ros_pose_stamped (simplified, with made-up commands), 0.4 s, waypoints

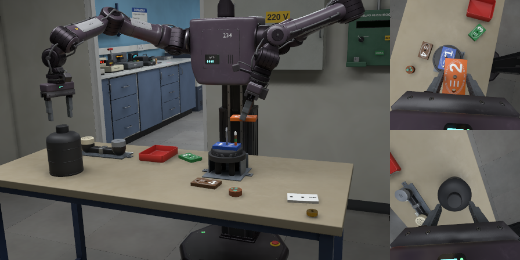R 585 -457 212, 0 0 -100, 94 -34 0, 66. L 385 172 204, 6 -36 -93, -99 -14 0, 53. Base. Camera 1794 584 501, -90 -38 -23, -38 92 -3
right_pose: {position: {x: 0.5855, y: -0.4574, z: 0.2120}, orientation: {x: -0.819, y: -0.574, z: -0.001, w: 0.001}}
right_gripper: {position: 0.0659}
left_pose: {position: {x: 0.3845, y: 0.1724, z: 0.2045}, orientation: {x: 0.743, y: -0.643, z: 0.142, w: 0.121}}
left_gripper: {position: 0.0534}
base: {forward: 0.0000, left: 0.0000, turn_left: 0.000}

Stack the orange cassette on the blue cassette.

right_pose: {position: {x: 0.5860, y: -0.4579, z: 0.2113}, orientation: {x: -0.819, y: -0.574, z: -0.001, w: 0.001}}
left_pose: {position: {x: 0.4219, y: 0.1244, z: 0.1932}, orientation: {x: 0.698, y: -0.691, z: 0.135, w: 0.130}}
left_gripper: {position: 0.0435}
base: {forward: 0.0000, left: -0.0001, turn_left: 0.000}
